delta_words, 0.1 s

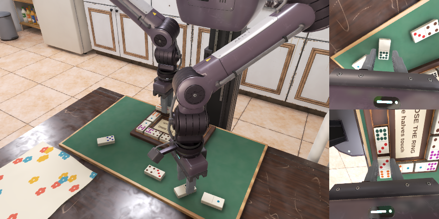R 8 532 755, 0 100 0, -52 0 -85, 27. L 55 542 426, 0 100 0, -40 0 91, 37. Base. Camera 1354, 0 58 81, 100 0 0

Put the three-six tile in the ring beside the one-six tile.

R right 1 down 3 tipaway 0 close 27 L down 3 B500500500
